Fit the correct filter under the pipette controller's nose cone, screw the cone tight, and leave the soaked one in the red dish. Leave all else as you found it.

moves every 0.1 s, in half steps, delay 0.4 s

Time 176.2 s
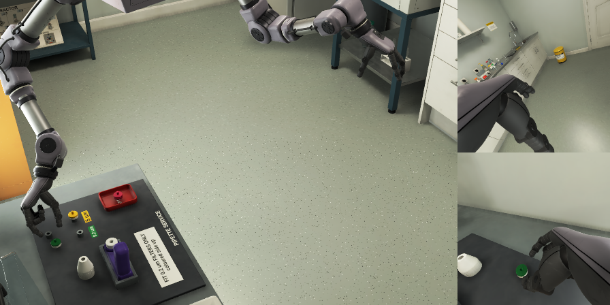C537 R371788555540579454419509443024t515519624i523574625m505543574r489540566l473538559e337706651 L610732656506599488406509533096t515512623i526395624m505394625r484394622l460398603e527720719

R513528485501500499500
R510522487
R506514492
hold
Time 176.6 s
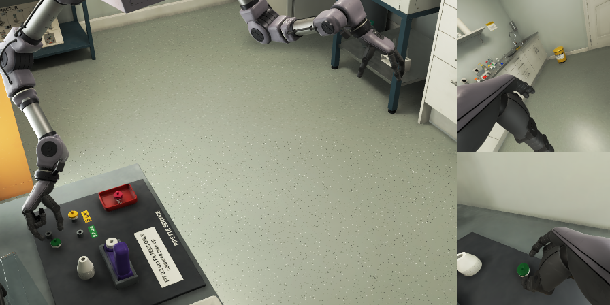C537 R373791554541579454419509443024t515519624i523574625m505543574r489540566l473538559e340709650 L610732656506599488406509533096t515512623i526395624m505394625r484394622l460398603e527720719

hold
R500500500
hold
Rt500501500i500499500
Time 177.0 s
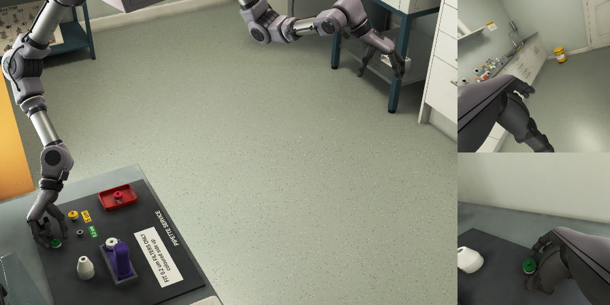C537 R375795551541579455419509443024t515519624i523574625m505543574r489540566l473538559e346714649 L610732656506599488406509533096t515512623i526395624m505394625r484394622l460398603e527720719

Rt500505500i500495500
hold
Rt500504500i500495500
Rt500504500i500495500
Rt500504500i500495500
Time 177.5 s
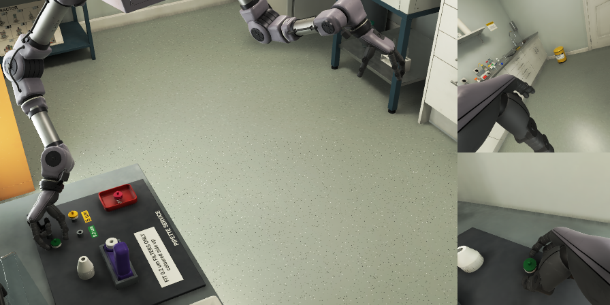C537 R375796551541579455419509443024t515519624i523573625m505543574r489540566l473538559e346714649 L610732656506599488406509533096t515512623i526395624m505394625r484394622l460398603e527720719

Rt500504500i500495500
Rt500504500i500495500
Rt500503499i500496499
Rt500508498i499492497m500500498r500500498l500500498
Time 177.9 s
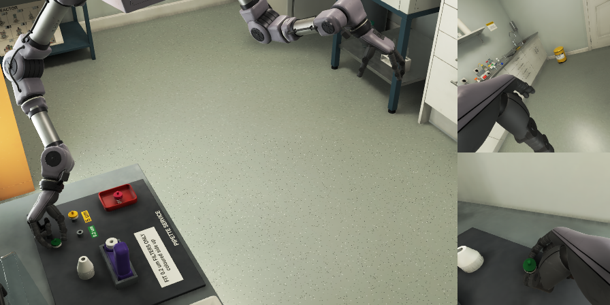C537 R375796551541579455419509443015t515525624i522566626m505543574r489540566l473538559e346714649 L610732656506599488406509533096t515512623i526395624m505394625r484394622l460398603e527720719

Rt501514496i499487495m500500497r500500497
Rm500500497l500500497
R500496500t503514497i499487496m500500497r500500497
R500480500m500500497r500500497l500500498
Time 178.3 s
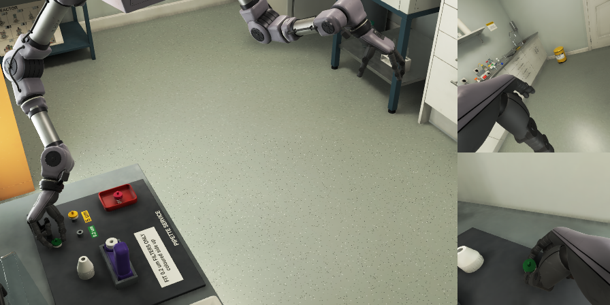C537 R375796551541579455419509443012t515526624i522564626m505543574r489540566l473538559e346714649 L610732656506599488406509533096t515512623i526395624m505394625r484394622l460398603e527720719

R504462499m500500497l500500498
R526450498500504500500i499486495m500500497r500500497l500500498
R552446497500506500500
R585458496500510500500m500500497r500501497l500501498
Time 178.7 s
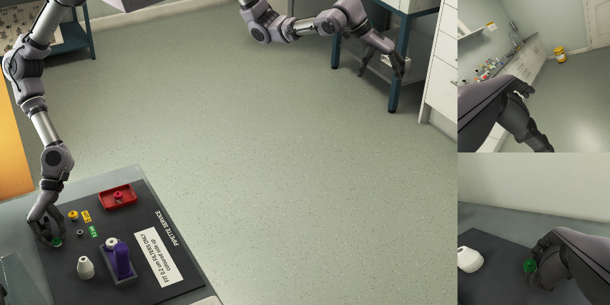C537 R375795551541579455419509443010t514528624i522563625m505543570r489540562l473538556e346714649 L610732656506599488406509533096t515512623i526395624m505394625r484394622l460398603e527720719

R603472492500514500500
R606478492499514499500
R595482492500514500500m500501498r500501498l500501498
R572486494500510500500
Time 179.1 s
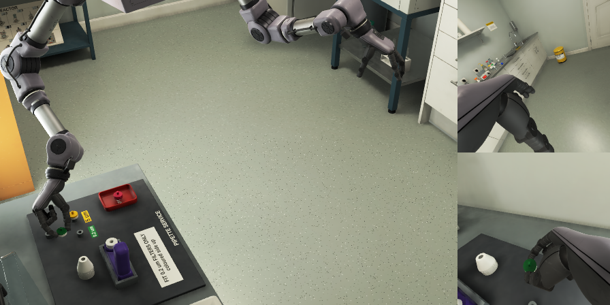C537 R383784551539579454417509445010t514528624i522563625m505543567r489540559l473538554e344712650 L610732656506599488406509533096t515512623i526395624m505394625r484394622l460398603e527720719

R559490495500508500500
R540500498
R521510499500502500500
R506508500
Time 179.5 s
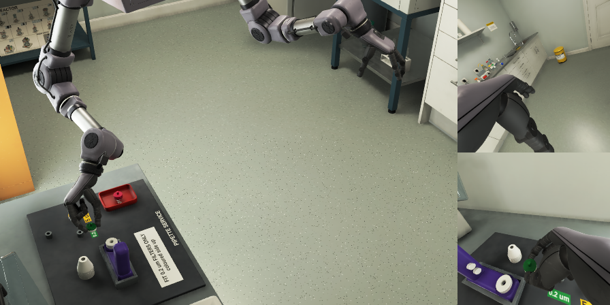C537 R404780549534579450412509454011t514528624i522563625m505544564r488542556l472539552e364725652 L610732656506599488406509533096t515512623i526395624m505394625r484394622l460398603e527720719

R500504500
hold
Rt504514496r500501500l500501500
R500500500
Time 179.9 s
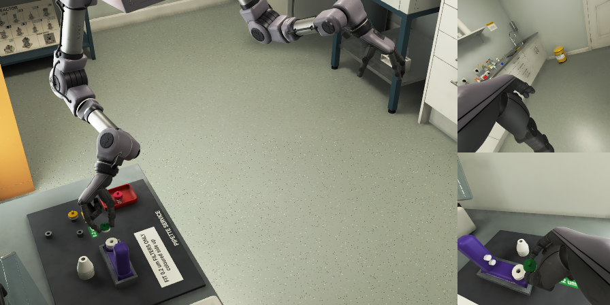C537 R411780548533579449410509457011t514528624i522563625m505545563r488542556l472540551e376729652 L610732656506599488406509533096t515512623i526395624m505394625r484394622l460398603e527720719

hold
hold
R499500499
hold
hold
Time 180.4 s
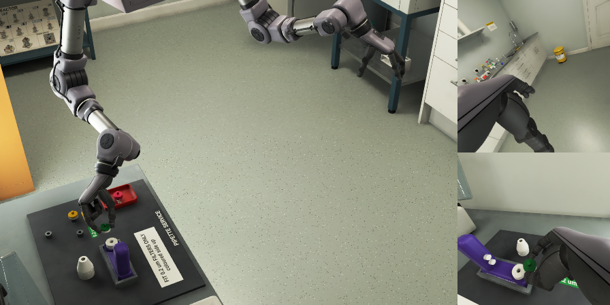C537 R411780548533579449410509457011t515528624i522563625m505545563r488543556l472540551e376729652 L610732656506599488406509533096t515512623i526395624m505394625r484394622l460398603e527720719

hold
R501500499
R503500494
R506502492
R506502492
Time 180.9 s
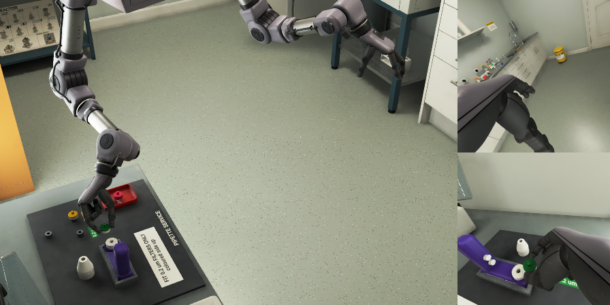C537 R411780548533579449410509457011t515528624i522563625m505545563r488543556l472540551e376729652 L610732656506599488406509533096t515512623i526395624m505394625r484394622l460398603e527720719

R506502492
R506502492
R507500490
R507500490
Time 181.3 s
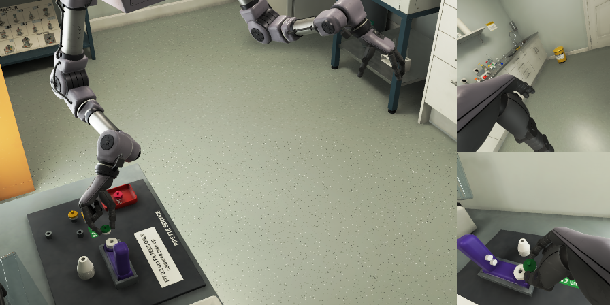C537 R412781547533579449410509457011t515528624i522563625m505545563r488543556l472540551e377729651 L610732656506599488406509533096t515512623i526395624m505394625r484394622l460398603e527720719

R506502492
R506502492
R506502492
R506502492
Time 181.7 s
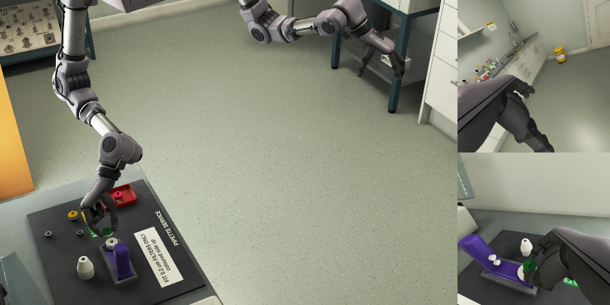C537 R413781545533579449410509457011t515528624i522563625m505545563r488543556l472540551e378730650 L610732656506599488406509533096t515512623i526395624m505394625r484394622l460398603e527720719

R504504493
R504508496
R501510499
R500510500
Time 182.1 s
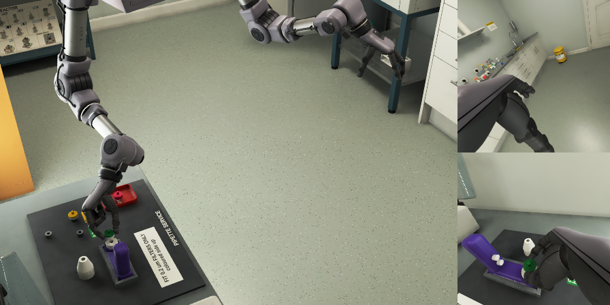C537 R414781543533579449410509457011t515528624i522563625m505545563r488543556l472540551e380730648 L610732656506599488406509533096t515512623i526395624m505394625r484394622l460398603e527720719

R500510500
R500510500
R500512500
R499512499
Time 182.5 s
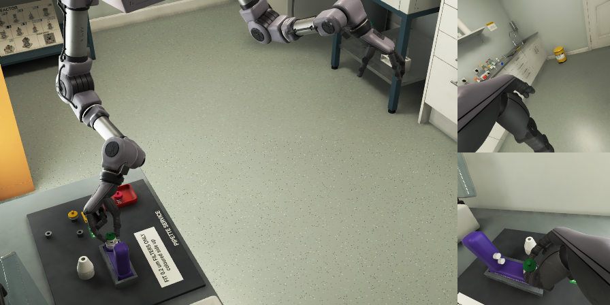C537 R415783542533579449410509457011t515528624i522563625m505545563r488543556l472540551e381730647 L610732656506599488406509533096t515512623i526395624m505394625r484394622l460398603e527720719

R500508500
R500500500
hold
hold
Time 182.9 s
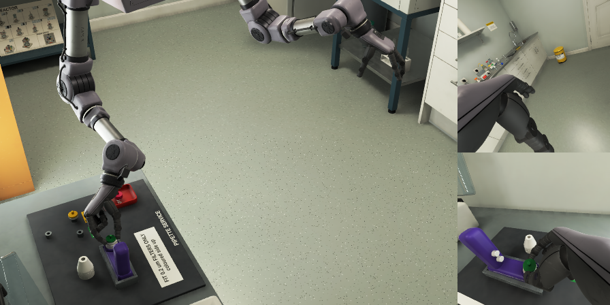C537 R415785542533579449410509457011t516528624i522563625m505545563r488543556l472540551e382730647 L610732656506599488406509533096t515512623i526395624m505394625r484394622l460398603e527720719

hold
hold
hold
Rt501512497i499488496
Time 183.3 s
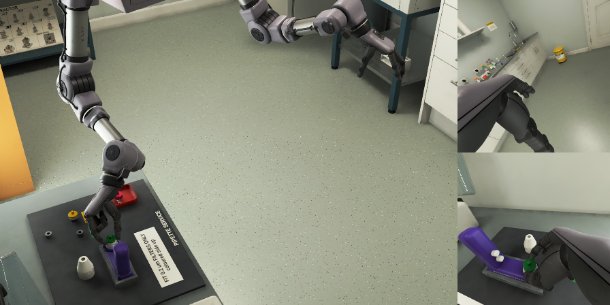C537 R415785542533579449410509457011t516528624i522563625m505545563r488543556l472540551e382730647 L610732656506599488406509533096t515512623i526395624m505394625r484394622l460398603e527720719

Rt500506499i499495499
Rt501500500i500501500
R499500501t500499500
hold
R500498500t500499500i500500499
R500488500t500498500i500501500
R499474499t500494500i501506500m500500502r500499502l500499501
R497458497500494503500t500491500i501510500m500499506r500499505l500499504
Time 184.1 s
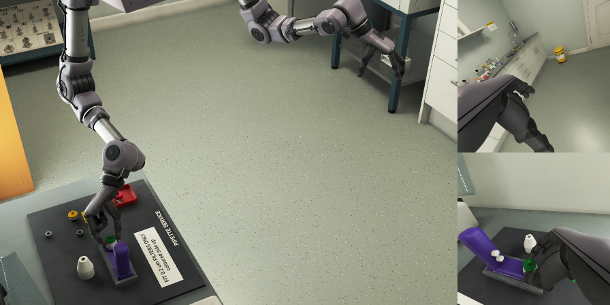C537 R415785542533579449410509457013t516527624i522566626m505545563r488543556l472540551e382730647 L610732656506599488406509533096t515512623i526395624m505394625r484394622l460398603e527720719

R496450493501486507500t499489500i501512500m500498507r500497507l500499504
R490466487501470516500t499489500i501512500m500499507r500498507l500499505
R485486478502452523500t499489500i501511500m500500505r500499505l500499504
R481496477504444524500t500492500i501508500r500500503l500499504
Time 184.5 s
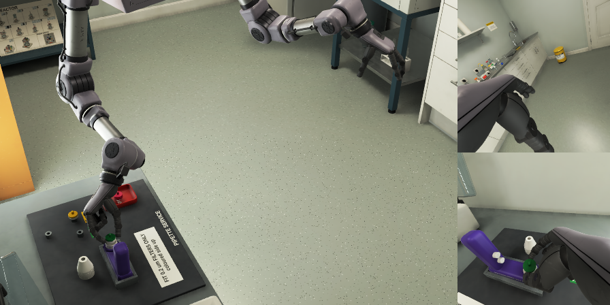C537 R415783542533579449410509457017t516524624i522567625m505544563r488543556l472540551e381730647 L610732656506599488406509533096t515512623i526395624m505394625r484394622l460398603e527720719

R481496477504444524500m500501502r500500502l500499503
R482498476505442526500
R485500476505442526500m500500501
R482498476504442527500
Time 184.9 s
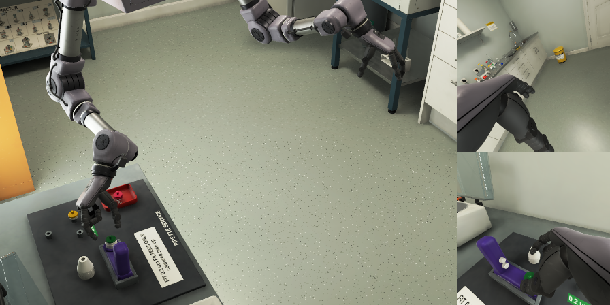C537 R413776540535584457421501438036t515511624i524582625m505543572r489540564l473539557e373728645 L610732656506599488406509533096t515512623i526395624m505394625r484394622l460398603e527720719

R482498478502444526500
R485498478504442527500
R485498476504442527500
R485498476505444526500
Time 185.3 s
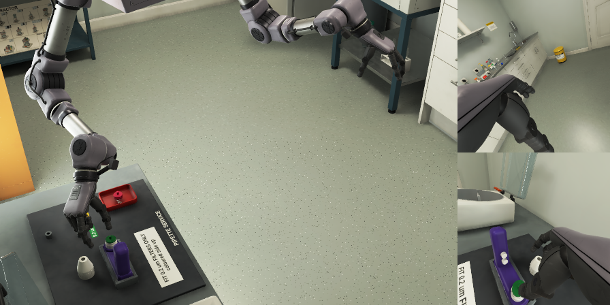C537 R409776535533591476456492411044t515506624i524586625m505544574r489540566l473538560e361722638 L610732656506599488406509533096t515512623i526395624m505394625r484394622l460398603e527720719

R485500478505444526500
R488500481502448523500
R490498484502454520500
R493500487502464517500
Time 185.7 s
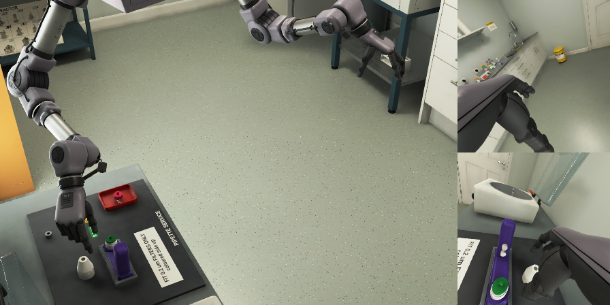C537 R405776531521597490499490401044t515506624i524586625m505543574r489540566l473538560e353716629 L610732656506599488406509533096t515512623i526395624m505394625r484394622l460398603e527720719

R493504490503472514500
R494512494503482509500
R497518497501492504500
R500516500
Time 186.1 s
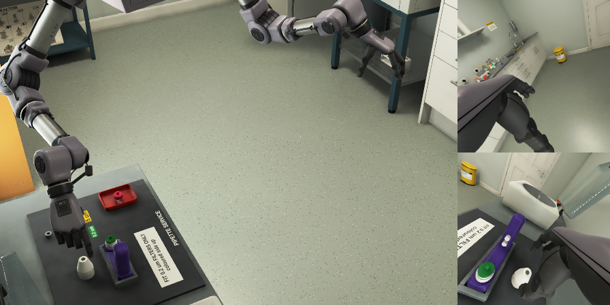C537 R402776527507600498538495407044t515506624i524586625m505543574r489540566l473538560e351710620 L610732656506599488406509533096t515512623i526395624m505394625r484394622l460398603e527720719

hold
R500500500500500500500
hold
hold
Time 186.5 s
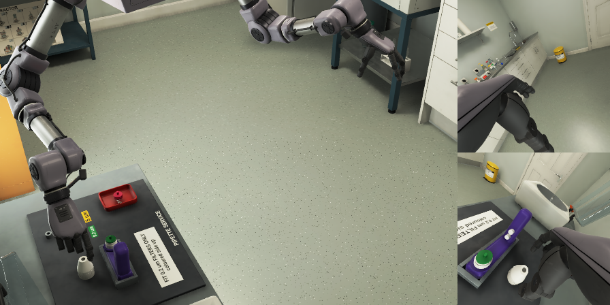C537 R401778525500600500551500414044t515506624i524586625m505543574r489540566l473538560e353710617 L610732656506599488406509533096t515512623i526395624m505394625r484394622l460398603e527720719

R500500500t500498500i500503501m500500504
Rt500493500i501509501m500505522
Rt500486500i501514500m500529544
Rt500484499i501512499m500554545
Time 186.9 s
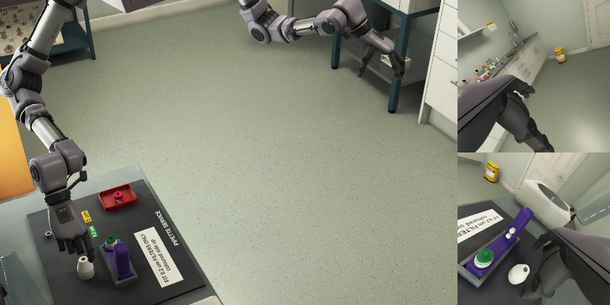C537 R401779525500600500551500414044t515506624i524586625m505543574r489540566l473538560e353711617 L610732656506599488406509533096t515512623i526395624m505394625r484394622l460398603e527720719

Ri501509498m500552527
Ri501506499m500538508
Rm500517500
hold
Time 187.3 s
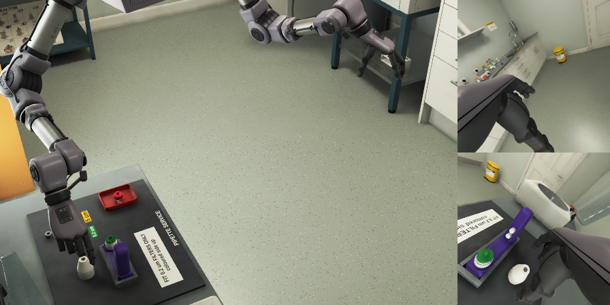C537 R401779525500600500551500414066t515496625i525598626m505557609r489540566l473538560e353711617 L610732656506599488406509533096t515512623i526395624m505394625r484394622l460398603e527720719

hold
hold
hold
hold
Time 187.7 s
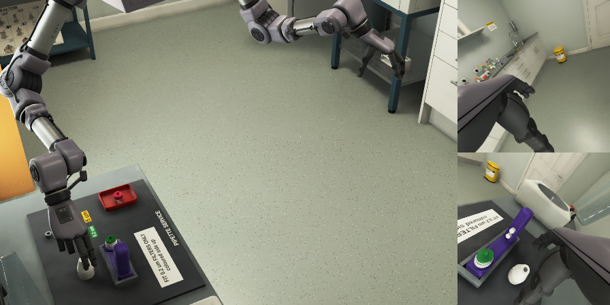C537 R401779525500600500551500414096t515488623i526606624m505605626r489540566l473538560e353711617 L610732656506599488406509533096t515512623i526395624m505394625r484394622l460398603e527720719

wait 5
R500512500t500508501i499493501m500497500
R500522497t500511501i499489501m500493500
R501526499t500513501i499488501m500490500
R500526497500498500500t500511500i499489500m500489500
R499528499t500511500i499490500m500489500
R501528499t500511500i499489500m500489500
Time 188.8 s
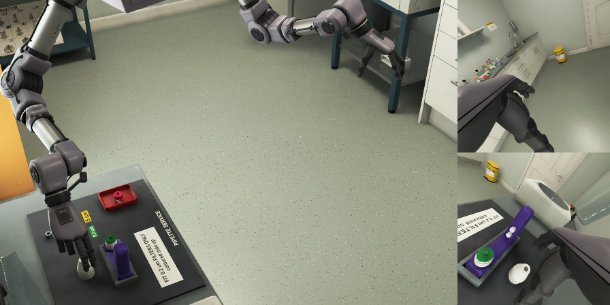C537 R401781525500600500551500414096t515492624i526601625m505605625r489540566l473538560e354711617 L610732656506599488406509533096t515512623i526395624m505394625r484394622l460398603e527720719

R500526500t500507500i500495500m500489500
R500526500t500506500i500495500m500490500
R500526500t500503500i500496500m500495500
R500526500t500501500i500499500m500499500
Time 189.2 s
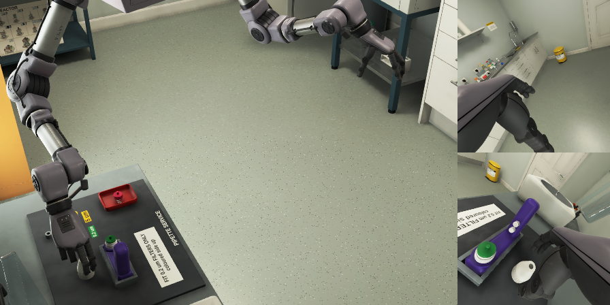C537 R401786525500600500552500414067t515507624i524587625m505591625r489540566l473538560e358714617 L610732656506599488406509533096t515512623i526395624m505394625r484394622l460398603e527720719

R500522500t500506500i500496500m500498500r500500499l500500499
R501514499t500499500i500499500m500499500r500500501l500499500
Rt500505500i500496500m500496500r500500499l500500499
Rt500498500i500501500m500499500r500500501l500500501
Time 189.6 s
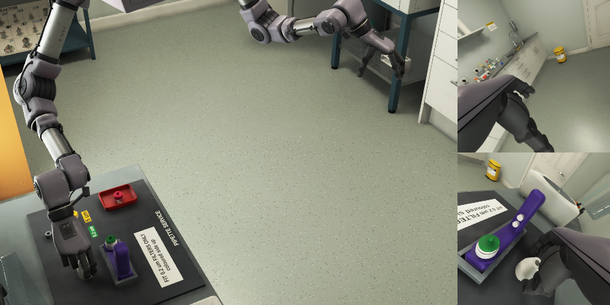C537 R401792525500600500552500414052t515514624i524580625m505581625r489540566l473538560e362716617 L610732656506599488406509533096t515512623i526395624m505394625r484394622l460398603e527720719

Ri500501500
Rm500501500
hold
hold
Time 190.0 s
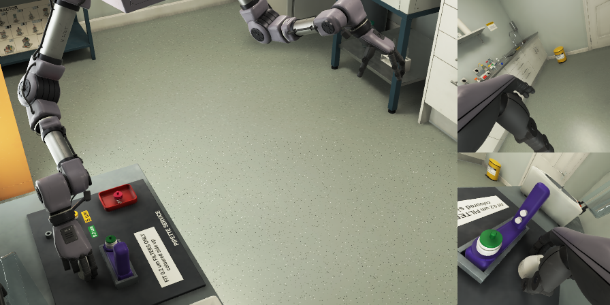C537 R401795525500600500552500414047t515516624i523578625m505579625r489540566l473537559e364717617 L610732656506599488406509533096t515512623i526395624m505394625r484394622l460398603e527720719

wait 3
Rt500504500i500496500m500496500
Rt500505500i500495500m500495500
Rt500505500i500495500m500495500
Rt500504500i500495500m500495500
Rt500504500i500495500m500495500
Rt500504500i500495500m500495500
Rt500500499i500499500m500499500
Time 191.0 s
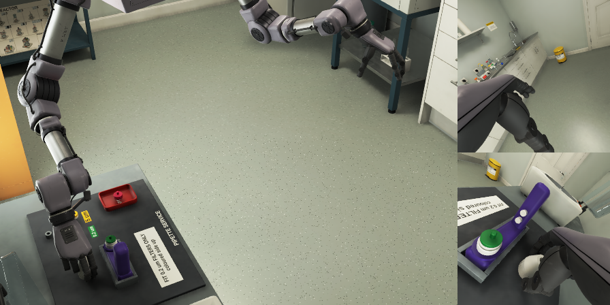C537 R401795525500600500552500414044t515517624i523576625m505576625r489540567l473538560e364717617 L610732656506599488406509533096t515512623i526395624m505394625r484394622l460398603e527720719

Rt501517496i499492498m500493497r500500498l500500498
Rt503533489i499485496m500485494r500500497
Rt505544482i498478493m500479491l500500497
R501490501r500500497
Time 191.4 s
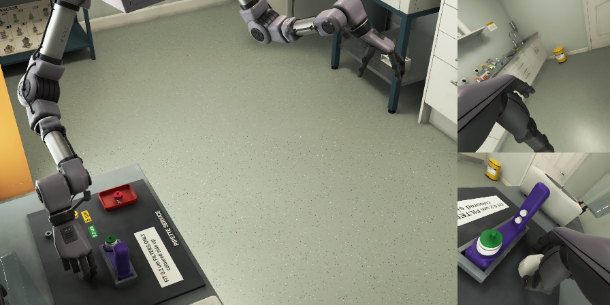C537 R401795525500600500552500414036t515520625i523571626m505571626r489540567l473538560e364717617 L610732656506599488406509533096t515512623i526395624m505394625r484394622l460398603e527720719

R501472501i498477492m500478491r500500497l500500498
R501452501500492500500l500500498
R503436503500480500500r500500497l500500498
R510440510500464500500
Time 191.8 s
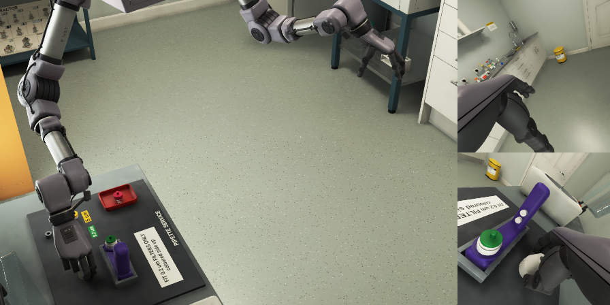C537 R401795525500600500552500414032t515523624i523570625m505570625r489540564l473538558e364717617 L610732656506599488406509533096t515512623i526395624m505394625r484394622l460398603e527720719

R515464516500450500500t505542482r500501497l500500498
R519480520501440499500
R521484519501436499500
R519484517501434499500r500501498l500501498
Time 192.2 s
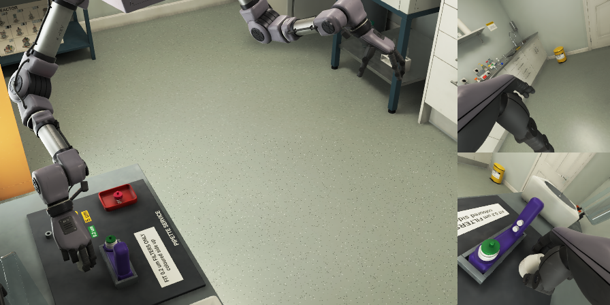C537 R402785525500600499558500418032t515523624i523570625m505570625r489540561l473538555e357713617 L610732656506599488406509533096t515512623i526395624m505394625r484394622l460398603e527720719

R519486517501434499500
R521486519500434500500
R521484519500434500500
R519486520501436499500t506542482r500501499l500501499
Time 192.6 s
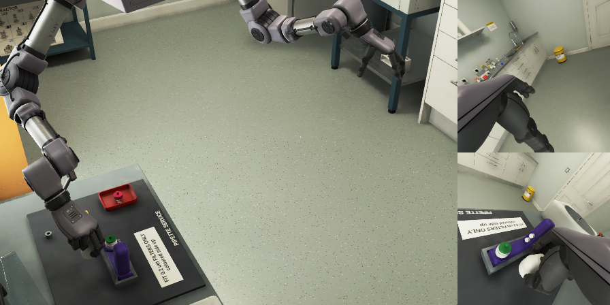C537 R405779529500600499586500448032t514523624i523570625m505570625r488541558l473538554e353707611 L610732656506599488406509533096t515512623i526395624m505394625r484394622l460398603e527720719

R519486520501436499500
R521486519501436501500
R519486517501436501500
R519488517501442499500
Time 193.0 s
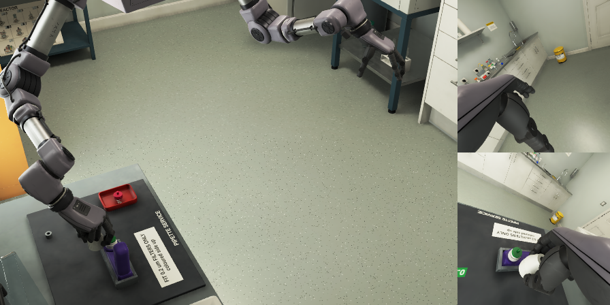C537 R409776533500600499600500494032t514523624i523570625m505570625r488542556l473539552e357705605 L610732656506599488406509533096t515512623i526395624m505394625r484394622l460398603e527720719

R517488517500446500500
R514496514501454501500
R513508510501466501500
R508518506501478501500
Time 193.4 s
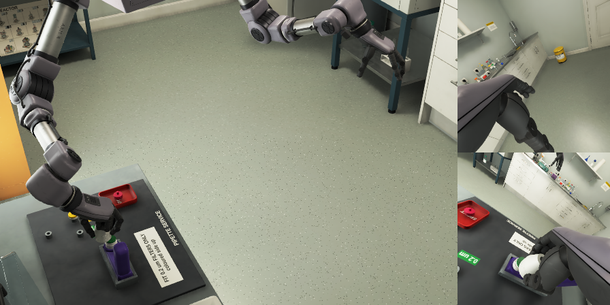C537 R413773538500600499591500540032t514523624i523570625m505570625r488543555l472539551e368707599 L610732656506599488406509533096t515512623i526395624m505394625r484394622l460398603e527720719

R503524503
R500520503
R500510500500500500500
hold
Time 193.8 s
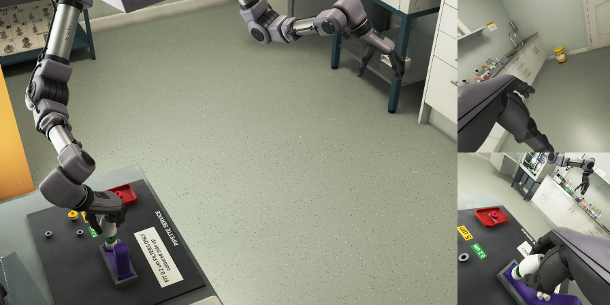C537 R416773540500600500573500568032t514523624i523570625m505570625r488543555l472539551e378709596 L610732656506599488406509533096t515512623i526395624m505394625r484394622l460398603e527720719

hold
hold
R499502501
R499506501t507542482l500501500
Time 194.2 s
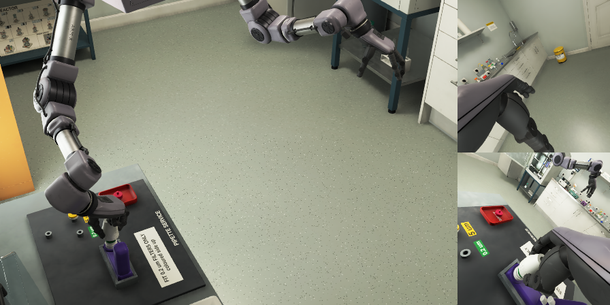C537 R417777541500600500570500572032t514523624i523570625m505570625r488543555l472539551e382710596 L610732656506599488406509533096t515512623i526395624m505394625r484394622l460398603e527720719

R499508501
R500510500
R500510500
R500510500
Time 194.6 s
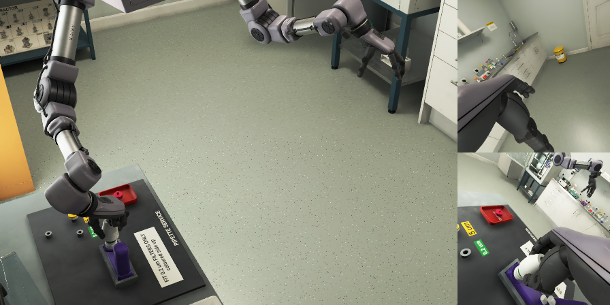C537 R416777541500600500570500572032t514523624i523570625m505570625r488543555l472539551e382710596 L610732656506599488406509533096t515512623i526395624m505394625r484394622l460398603e527720719

R499510501
R500510500
R500510500
R500508500
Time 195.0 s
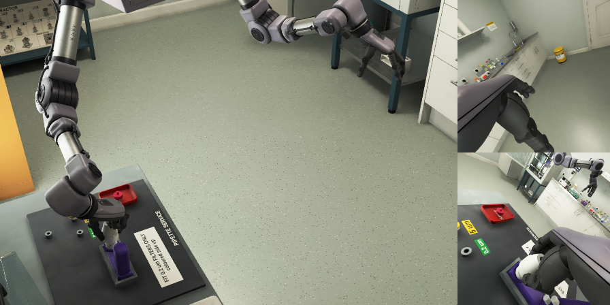C537 R416779541500600500570500572032t516523624i523570625m505569625r488543555l472540551e383710596 L610732656506599488406509533096t515512623i526395624m505394625r484394622l460398603e527720719

R499508499
R499510499
R500510500
R501510501
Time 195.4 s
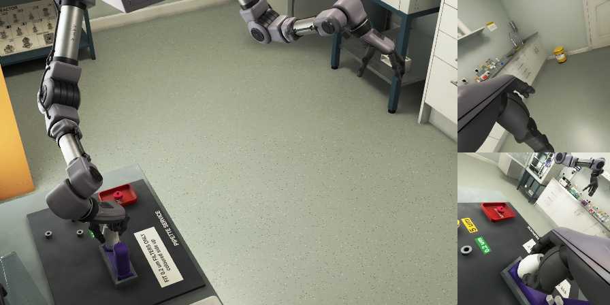C537 R416781541500600500570500572032t516523624i523570625m505569625r488543555l472540551e385710596 L610732656506599488406509533096t515512623i526395624m505394625r484394622l460398603e527720719

R500508500
R500500500
hold
hold
